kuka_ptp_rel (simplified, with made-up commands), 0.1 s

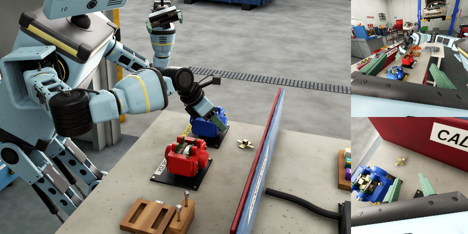R joints 125 56 -90 101 -100 58 22, 633 -257 1003, 57 28 -77, 45 -89 1, 46. L joints 75 15 5 132 -88 88 -18, 405 115 1206, 22 -97 -7, -94 -19 -30, 110. Torso joints 383. Base. Camera 654 -1344 1573, -13 88 -45, 99 14 0

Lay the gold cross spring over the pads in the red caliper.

R: PTP_REL {A1 -1.39, A2 -3.86, A3 0.63, A4 -6.63, A5 5.93, A6 -0.51, A7 -10.26}
L: PTP_REL {A1 0.34, A2 0.03, A3 -0.03, A4 0.01, A5 0.02, A6 0.01, A7 0.24}
SET_torso({t1 -1.2})
